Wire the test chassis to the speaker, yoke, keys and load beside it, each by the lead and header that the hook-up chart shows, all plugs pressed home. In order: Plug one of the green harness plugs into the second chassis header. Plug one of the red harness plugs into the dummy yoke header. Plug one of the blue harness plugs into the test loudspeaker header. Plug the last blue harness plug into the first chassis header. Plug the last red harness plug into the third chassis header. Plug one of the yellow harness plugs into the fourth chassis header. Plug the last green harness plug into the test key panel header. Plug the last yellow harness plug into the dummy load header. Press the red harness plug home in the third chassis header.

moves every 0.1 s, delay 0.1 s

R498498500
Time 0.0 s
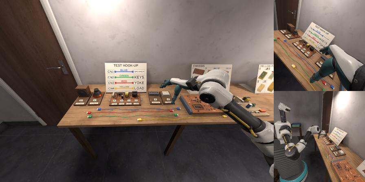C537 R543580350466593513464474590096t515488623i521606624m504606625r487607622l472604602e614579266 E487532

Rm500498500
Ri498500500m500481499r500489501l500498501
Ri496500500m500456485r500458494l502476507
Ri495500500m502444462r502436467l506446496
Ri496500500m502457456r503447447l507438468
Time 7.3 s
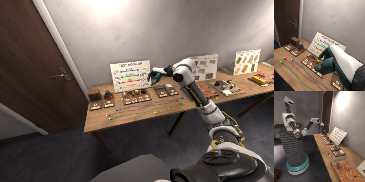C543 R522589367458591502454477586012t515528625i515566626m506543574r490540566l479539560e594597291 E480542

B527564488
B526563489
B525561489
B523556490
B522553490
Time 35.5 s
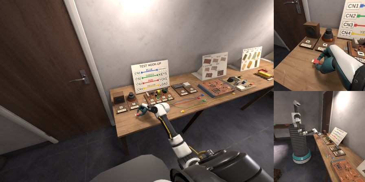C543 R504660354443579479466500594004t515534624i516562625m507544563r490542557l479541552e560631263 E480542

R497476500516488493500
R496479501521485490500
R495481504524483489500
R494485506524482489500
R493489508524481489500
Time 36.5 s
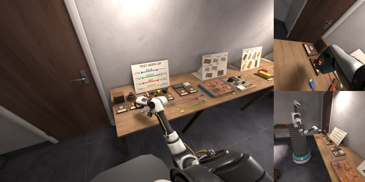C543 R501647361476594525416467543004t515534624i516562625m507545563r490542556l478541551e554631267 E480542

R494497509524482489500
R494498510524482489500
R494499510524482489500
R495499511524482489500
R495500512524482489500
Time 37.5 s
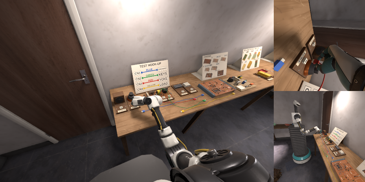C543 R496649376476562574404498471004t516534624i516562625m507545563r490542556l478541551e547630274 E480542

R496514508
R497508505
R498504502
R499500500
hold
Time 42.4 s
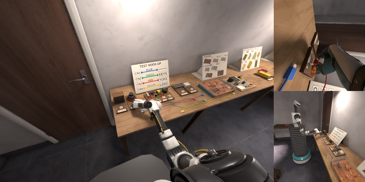C543 R497658377476561576403488479008t511533623i515567625m507545563r490543556l478541551e548631271 E480542

R519476477488506506500t503496501m500499506r500498506l501498505
R525479484481511509500t503496501i500499500m500500507r500499504l500499504
R528483492477513510500t503497501m500500506r501497504
R527487498475514511500m499500505r500498504l500500502
R527490502475514511500
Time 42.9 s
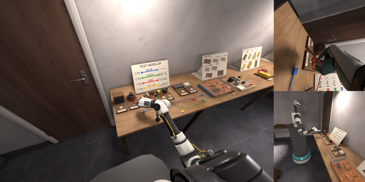C543 R507649368478574563404474497011t514529624i515566625m507544570r490541561l478540555e563629266 E480542

R526492504475514511500m500500502r500500502
R525493505475514511500m500500502r500501502l500500502
R524494505475515511500
R523494505476515511500
R524494505476515511500l501500501
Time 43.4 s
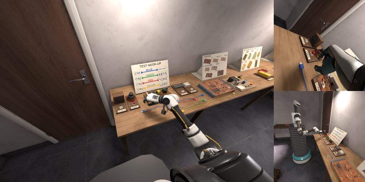C543 R522646369471592528416462539012t515527625i515566625m506543574r490540566l478540558e579620272 E480542

R525494505476514511500
R525495504475514511500
R525495504475514511500l500499501
R526495505476514511500
R528495505476514511500
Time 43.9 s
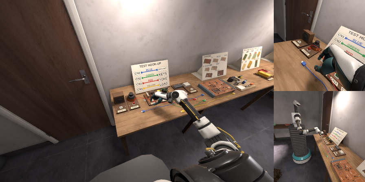C543 R534644370455589497439472574012t515527625i515566625m506543574r490540566l479539559e590610277 E480542

R529495504476514511500
R533495504476514511500
R537494504478513510500
R537493504485508506500
R533493503493504503500
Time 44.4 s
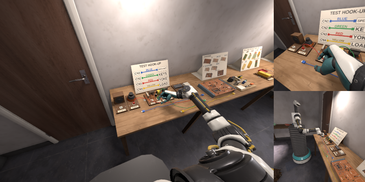C543 R551641372435573476462497593012t515527625i515566625m506543574r490540566l478539560e596600281 E480542

R519495501
R507497500
hold
hold
hold
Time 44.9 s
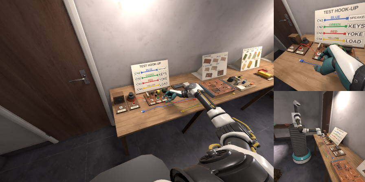C543 R558640372434571475464499593012t515527625i515566625m506543574r490540566l478539560e598596282 E480542

hold
B501504500
B502517500
B504532500
B506543500
R493495497500500499500 B507546500
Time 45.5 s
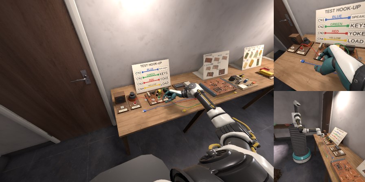C543 R556640372433570475464499593012t515527625i515566625m506543574r490540566l478539560e595596281 E480542

B506539500
R504501501 B504526500
hold
hold
hold
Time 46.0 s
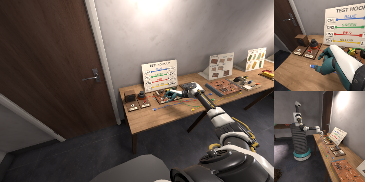C543 R560639373434571475464500593012t515527625i515566625m506543574r490540566l478539560e601596283 E480542

hold
hold
hold
hold
hold
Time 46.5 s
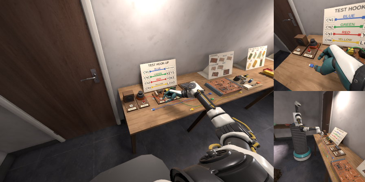C543 R558640372434571475464500593012t515527625i515566625m506543574r490540566l478539560e598596282 E480542

hold
hold
R492509500500501500500
R483521500
R475534501500503500500
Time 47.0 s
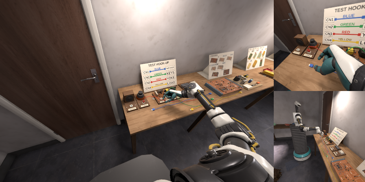C543 R557641373434571475465500594012t515527625i515566625m506543574r490540566l478539560e597597283 E480542

R473539501500504499500
R474538499500503499500
R478532497500503500500
R483523496
R489516496
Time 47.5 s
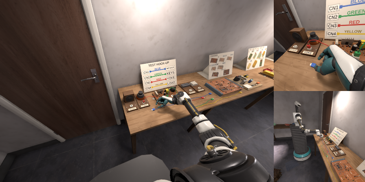C543 R546658373433571478469500595012t515527625i515566625m506543574r490540566l478539560e585610282 E480542

R494507498
hold
hold
hold
R496501497
R494505496
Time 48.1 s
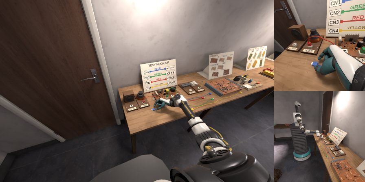C543 R542665373432570479470500595012t515527625i515566625m506543574r490540566l478539560e582613282 E480542

R494506497
R496505498
R498504499
R499503499
hold
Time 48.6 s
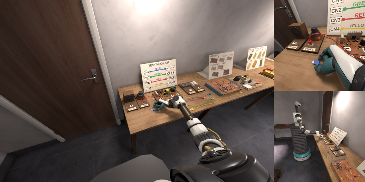C543 R541668372432571479470500595012t515527625i515566625m506543574r490540566l478539560e580615281 E480542

hold
Rt500506500i500496500
hold
Rt500506500i500496500
Rt500506499i501495500
Rt500504499i501497499
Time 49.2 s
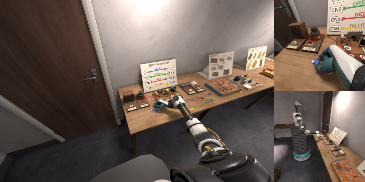C543 R541669372432571479470500595006t516532625i515563625m506543574r490540566l478539560e579615281 E480542

Rt500508497i501493497m500500498r500500498l501501498
Ri501492497m500500497r500500497
R499495499t500506498i500494498l501500497
R499490499m500500497r500500497l500500498
R500485499m500500497r500500497l500500498
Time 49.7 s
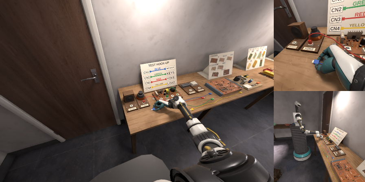C543 R541668372432570479470500595005t515533624i516562625m506543572r490540564l479540558e580615281 E480542

R500483499m500500497l500500498
R499484499500501500500m500500497r500500497l500501498
R499486499
R499491499m500500497r500501498l500501498
hold
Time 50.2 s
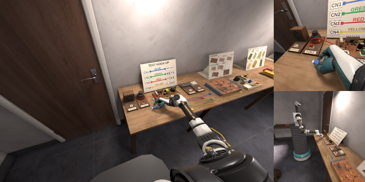C543 R541661372432571479471500596005t515533624i515562625m506544568r490540560l478540554e583613280 E480542

R499498499
Rm500501499r500501499
hold
R496492498502498499500t501510497i501491497r500501499
R491482496506495497500t502511497i502490497m500500499r500501499l500501499
R485475495512491494500m500500498r500501498
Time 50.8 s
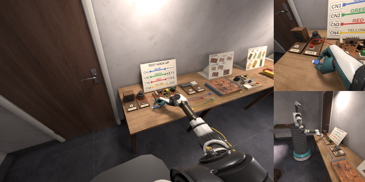C543 R540660372433571479470499595005t515533624i515562625m507544565r490542558l478541553e584613279 E480542

R480474495518486491500t501511497l500501498
R476478496522482489500i501489497
R474484496524481488500m500501499
R475489497525481488500
R475491498525481488500
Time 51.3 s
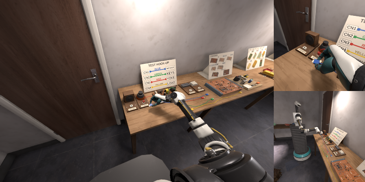C543 R532650370448584488449481583005t516534624i515562625m507544563r490543556l478542551e584614278 E480542

R477493498524481488500
R477494497524481488500
R477495497525481488500
R477496497525480488500
R478497498524481488500
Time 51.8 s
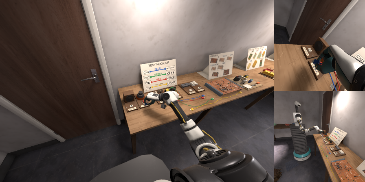C543 R520647371470594517417466543005t516534624i515562625m507545563r490543556l478542551e575620278 E480542

R478497498524481487500
R476497497525481487500
R476498498525481488500
R474499498525480488500
R472500499524481488500
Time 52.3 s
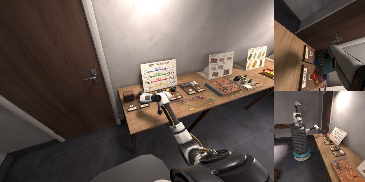C543 R509646371480585549402478498005t516534624i515562625m507545563r490543556l478542551e562626276 E480542

R469503501521484489500
R467507504515488492500
R470512506508493495500
R477516508504497498500
R485515506
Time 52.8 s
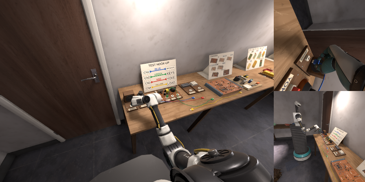C543 R494649374478570568405499470005t516534624i515562625m507545563r490543556l478542551e542630276 E480542

R491511504
R495505502
R498502500
hold
hold
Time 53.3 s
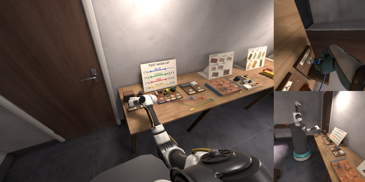C543 R489655377478570568405500469005t516534624i515562625m507545563r490543556l478542551e537630277 E480542

hold
R499499498
R498501498
R498502498
R499502499
R500502499
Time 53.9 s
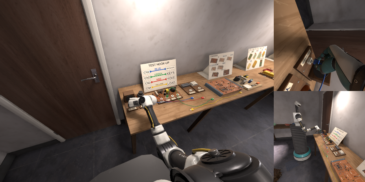C543 R489656376478570568405500469005t516534624i515562625m507545563r490543556l478542551e537630276 E480542

R500502499
R500502499500501501500
R499502499
R500503498499502501500
R500503499499502502500t501512496i502488496
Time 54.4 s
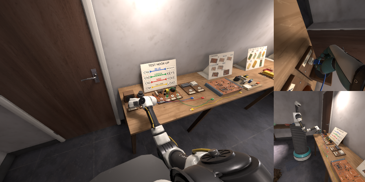C543 R489658376478569569405499470005t515534624i515562625m507545563r490543556l478542551e537630276 E480542

Rt502514496i502485495
Rt503516495i503483494
Rt503519494i503480493
Rt504521492i504478491
Rt504523491i504476490
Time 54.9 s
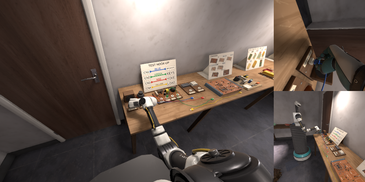C543 R489658376477569568404497472004t515534624i515561625m507545563r490543556l478542551e538630276 E480542

R500502499500501500500t504521492i504479491
R500504499499502501500t503519493i501480492
R502508499498502501500t502516494
R501507500499502502500t505515495i500481493
R501507500499502502500i503482494
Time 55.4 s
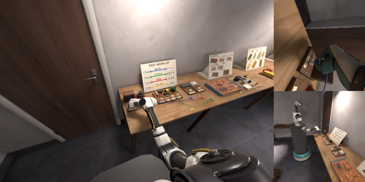C543 R489659377477569569404494474004t513535624i516562625m507545563r490543556l478542551e538630275 E480542

Rt507516495i503483494
hold
Rt506515495i502483494
hold
Rt507517494i503481493
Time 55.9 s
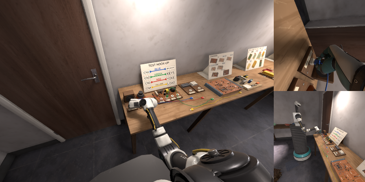C543 R489659377477569569403492475004t514535624i515562625m507545563r490543556l478542551e539631275 E480542

R499506500499501500500t507522492i504477491
R500508500498502501500i504476490
R500510500498502501500t507522491
R500511500498502501500
R500512500
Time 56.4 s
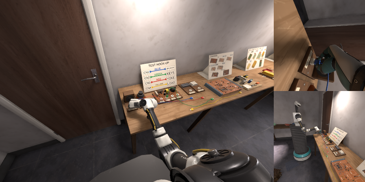C543 R489659377477569569403490477004t513535624i515562625m507545563r490543556l478542551e539631275 E480542

R500513500
R500511500t504523491
hold
hold
hold
R500506500t504513496i502486495
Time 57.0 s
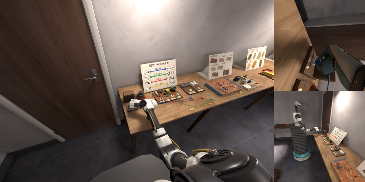C543 R489661377477568569403489479003t511536623i515562625m507545563r490543556l478542551e539631274 E480542

R500504500t500501500i500499500
R500502500t500498500i500502500
R499500500t500496500i500503500
R499498500
R499495498
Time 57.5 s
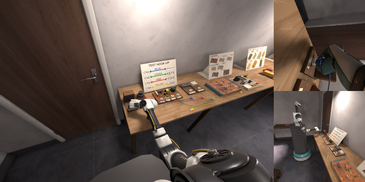C543 R490661376478570568403490479008t511533623i515566625m507545563r490543556l478542551e539631273 E480542

R502491492
R505486485t502497501i500499500m500499504r500498502l500499501
R509480476t503497501m500499506r500498506l501498505
R516476472500501500500t503497501m500499504r500500505l500499504
R532476478500506499500i499500500m500499506r500499503l501498504
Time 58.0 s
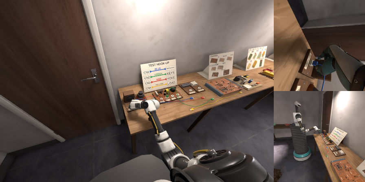C543 R492655369478570568403490479010t513530624i515566625m507544567r490541560l478540554e542632269 E480542

R546479489499511499500i500501500m500499505r500500502l501498503
R552485501499518499500t501499500m500500505l501499503
R551491509499523499500r500500502
R547494512498527499500i500499500m499500502r500500502
R544494512498528499500l500500502
